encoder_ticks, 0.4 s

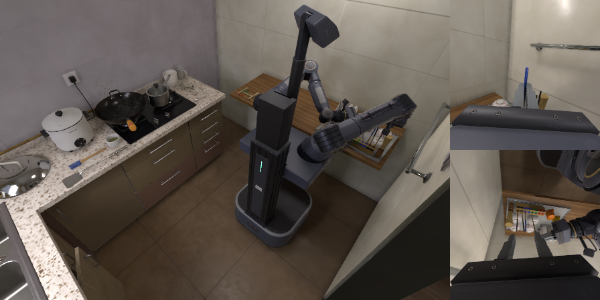R joints 2 -51 -20 119 -15 76 -41, 189 -372 1048, 53 13 -84, -24 97 0, 40. L joints -20 77 54 117 1 -75 116, 330 -289 972, 59 -81 4, -81 -59 3, 4. Torso joints 421. Base. Camera -914 -439 1782, 49 50 -72, 69 -73 -3
2074,1462,1816,3405,1879,2910,1587,40,1824,2921,2660,3382,2063,1195,3368,4,421,0,0,2048

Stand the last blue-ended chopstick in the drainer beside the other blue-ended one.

2074,1462,1817,3405,1880,2910,1587,40,1804,2939,2658,3350,2064,1202,3366,0,421,0,0,2048
